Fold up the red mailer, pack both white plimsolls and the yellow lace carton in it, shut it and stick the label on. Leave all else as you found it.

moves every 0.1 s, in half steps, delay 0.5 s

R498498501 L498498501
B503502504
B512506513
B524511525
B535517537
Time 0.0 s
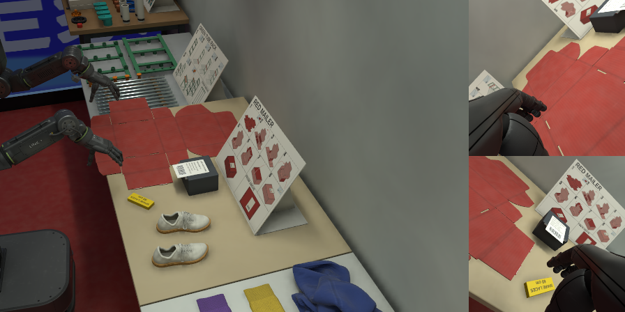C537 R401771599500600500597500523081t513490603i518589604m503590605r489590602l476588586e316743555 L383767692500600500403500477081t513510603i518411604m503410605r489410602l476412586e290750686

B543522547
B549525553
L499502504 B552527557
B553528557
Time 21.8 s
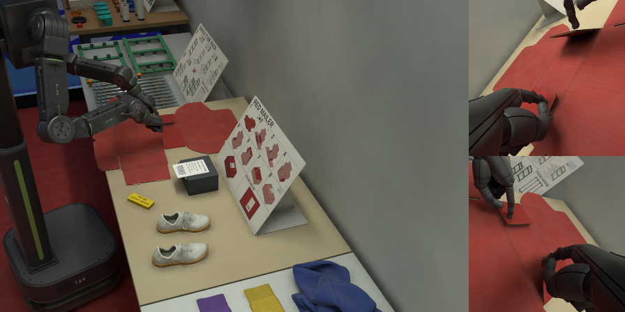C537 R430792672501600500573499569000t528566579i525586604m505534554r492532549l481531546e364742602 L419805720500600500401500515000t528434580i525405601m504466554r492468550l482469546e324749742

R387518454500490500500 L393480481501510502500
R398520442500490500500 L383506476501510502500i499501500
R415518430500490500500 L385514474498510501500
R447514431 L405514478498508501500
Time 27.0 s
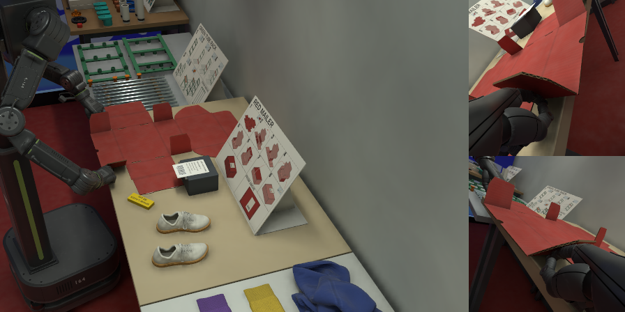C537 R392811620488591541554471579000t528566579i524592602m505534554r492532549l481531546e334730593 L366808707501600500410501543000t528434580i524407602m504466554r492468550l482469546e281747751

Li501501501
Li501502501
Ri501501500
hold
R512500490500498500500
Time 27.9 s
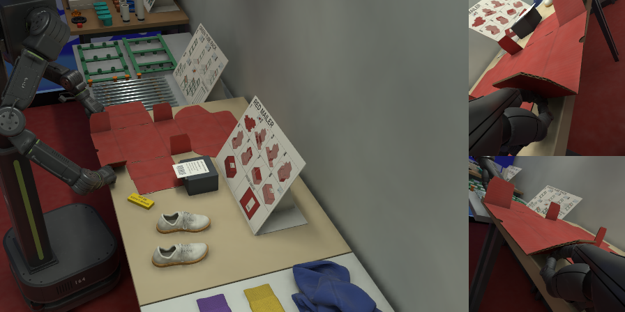C537 R392811620488591541554471579000t528566579i524592602m505534554r492532549l481531546e334730593 L366808707501600500410501543000t528434580i524408602m504466554r492468550l482469546e281747752

R535500470500492500500
R508496499
R494488514496498499500
R490478520491500497500
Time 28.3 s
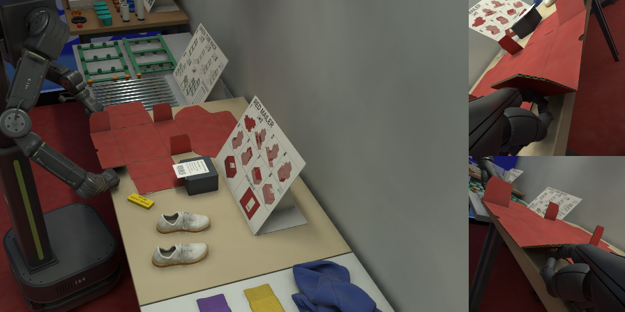C537 R397812615486590541551470581000t528566579i525593602m505534554r492532549l481531546e341731591 L366808708501600499410501543000t528434580i525407602m504466554r492468550l482469546e281747752

R489464525486500494500
R482452537481500493500
R475438554476500491500 Li499502500
R468434571473500488500
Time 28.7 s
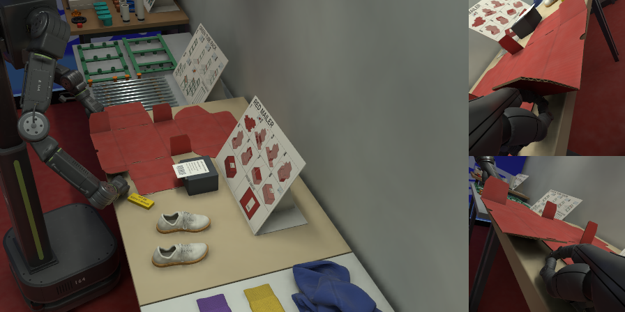C537 R405812608483590541545470584000t528566579i525592602m505534554r492532549l481531546e353732589 L366808707501600500410501543000t528434580i524408602m504466554r492468550l482469546e281747752

R463440583470500484500i499501500e421452496
R461458590470500484500e423478522 Li500502501
R463482594472500486500e433504540 Li500503501
R468508586475500487500i501502499e450520547
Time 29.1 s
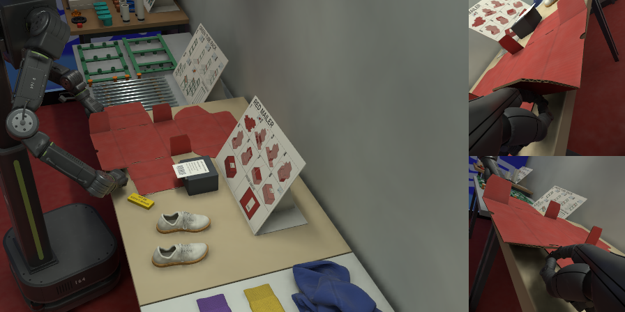C537 R402806613486594532544477587000t528566579i525592602m505534554r492532549l481531546e341725585 L366808707501600500410501543000t528434580i524408602m504466554r492468550l482469546e281747752

R474530571480500490500e474524538 Li500502501
R481542552487500492500i502502499e489524531 L501488489498498501500i500503502
R487546533i502502499 L506460465491496499500
R491538519497498499500 L503434455486494496500i500502501
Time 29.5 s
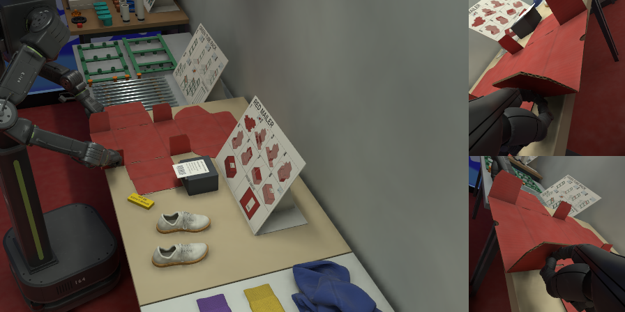C537 R396797627494599513543491590000t528566579i523591603m505534554r492532549l481531546e327719587 L366808707501600500410501543000t528434580i524407601m504466554r492468550l482469546e281747752

R496522508 L492422475483494493500i500501500
L477434514481494493500i501500500
L466462559481494493500
L459490590481494493500i501498499
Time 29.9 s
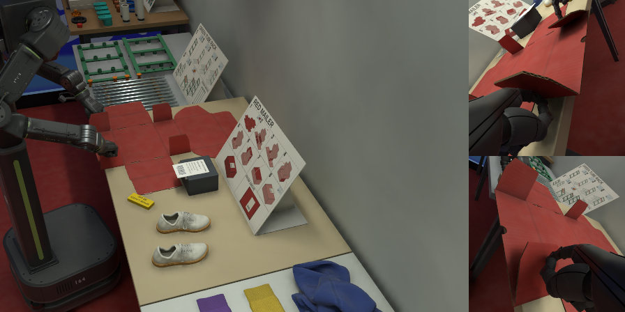C537 R392801638500600502543499590000t528566579i524592602m505534554r492532549l481531546e324722592 L366808707501600499410501543000t528434580i524408602m504466554r492468550l482469546e281747751

L458508606481494493500i501495498
Ri501498501 L462528598479494494500i500496498
Ri501497501 L470558577479494494500
L482580548477494493500
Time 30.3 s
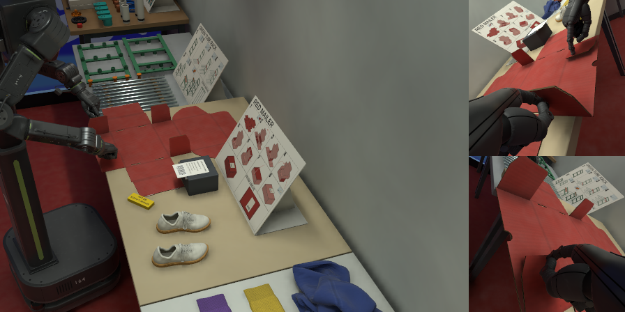C537 R391805640501600502543498590000t528566579i524595601m505534554r492532549l481531546e324724594 L365795702504599490408508539000t528434580i523412604m504466554r492468550l482469546e277746751

Ri501496502 L493584519474496489500
L501568508475496489500
L501540508
Ri500494502 L500516506
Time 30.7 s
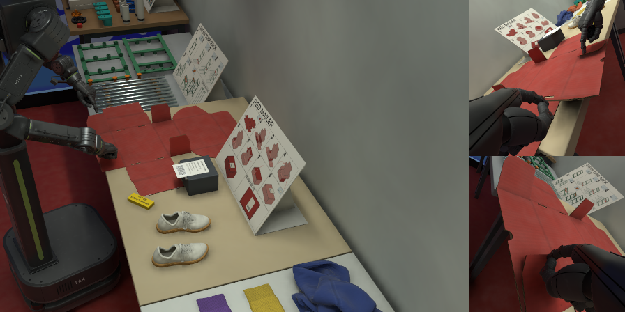C537 R391805640501600502543498590000t528566579i524595600m505534554r492532549l481531546e324724594 L358796718509597478408516535000t528434580i524408602m504466554r492468550l482469546e269735767

hold
Ri500494502
hold
Ri500493503
